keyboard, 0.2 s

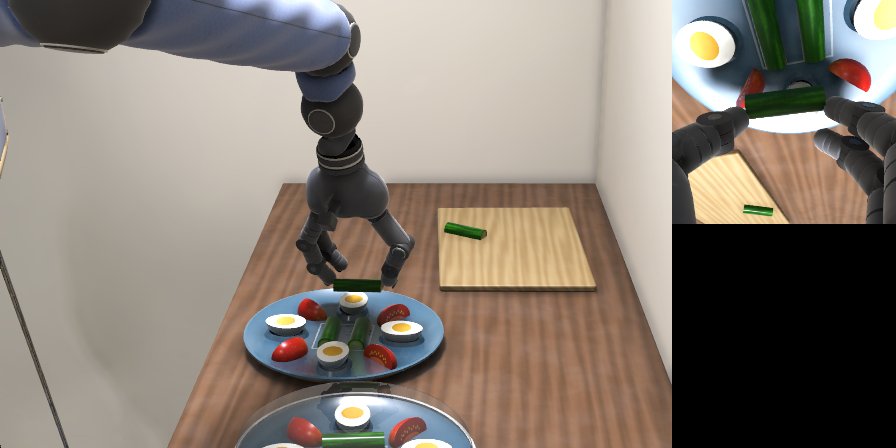R 14 596 1354, 12 96 27, -91 -1 41, 59, tips 0 -41 176, 15 43 178, -15 38 177. Base. Camera 1529, -1 36 93, 100 3 0

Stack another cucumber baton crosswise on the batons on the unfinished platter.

> a16 f14 s18 i2 q4 j1 x15
